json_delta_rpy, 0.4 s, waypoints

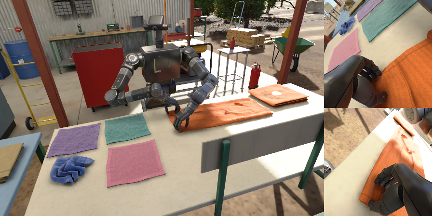R 344 -28 818, 0 1 -100, 1 100 1, 40, tips 15 17 124, 21 73 125, 4 72 125, -13 73 122, -27 76 110. L 540 -32 818, 0 -2 -100, 1 100 -1, 39, tips 15 -19 124, 21 -73 125, 4 -73 125, -13 -73 121, -28 -75 109. Base. Camera 1493 -395 1516, -85 22 -48, 28 96 -6

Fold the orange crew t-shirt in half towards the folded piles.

{"right": {"position": {"x": -0.4, "y": 5.9, "z": -4.7}, "rotation": {"roll": 0.3, "pitch": 0.2, "yaw": 0.0}, "grip": 0.20, "thumb": {"thumb_x": 0.7, "thumb_y": 5.5, "thumb_z": 0.1}, "index": {"index_x": 0.0, "index_y": -9.0, "index_z": 0.1}, "middle": {"middle_x": 0.0, "middle_y": -8.1, "middle_z": 0.0}, "ring": {"ring_x": 0.0, "ring_y": -8.4, "ring_z": 0.0}, "little": {"little_x": -0.2, "little_y": -5.7, "little_z": 0.0}}, "left": {"position": {"x": -0.4, "y": 6.1, "z": -4.8}, "rotation": {"roll": 0.1, "pitch": 0.3, "yaw": 0.0}, "grip": 0.27, "thumb": {"thumb_x": -0.1, "thumb_y": -4.9, "thumb_z": 0.0}, "index": {"index_x": 0.0, "index_y": 9.1, "index_z": 0.0}, "middle": {"middle_x": 0.0, "middle_y": 7.8, "middle_z": 0.3}, "ring": {"ring_x": 0.0, "ring_y": 8.3, "ring_z": 0.1}, "little": {"little_x": -0.1, "little_y": 7.9, "little_z": 0.0}}}
